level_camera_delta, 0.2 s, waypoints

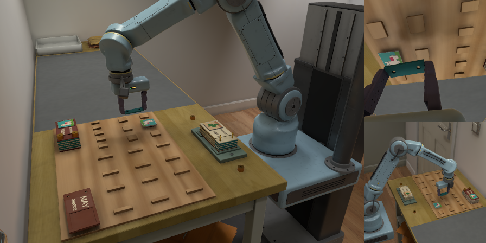R -175 378 829, -1 100 -1, -90 -1 -45, 58. Camera 1247, 0 45 89, 100 1 0

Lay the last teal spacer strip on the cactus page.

R558500477500502500496
